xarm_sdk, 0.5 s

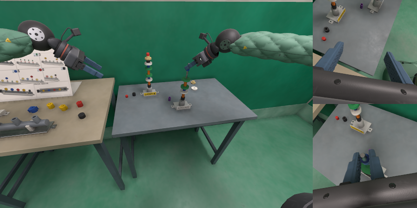R 738 -299 282, 54 46 -71, 65 -76 0, 17. L 687 146 317, 16 -69 -71, -97 -23 0, 80. Camera 144 -16 546, 76 -14 -64, -18 -98 0
right.set_servo_cartesian([738.0, -299.5, 282.4, -179.8, -45.0, 40.5])
right.set_gripper_position(129)
left.set_servo_cartesian([687.4, 145.9, 316.6, -180.0, -44.9, -77.0])
left.set_gripper_position(615)

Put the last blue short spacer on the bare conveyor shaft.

right.set_servo_cartesian([737.0, -299.4, 235.4, -179.8, -45.1, 40.5])
right.set_gripper_position(222)
left.set_servo_cartesian([687.8, 145.3, 316.4, -180.0, -44.9, -77.0])
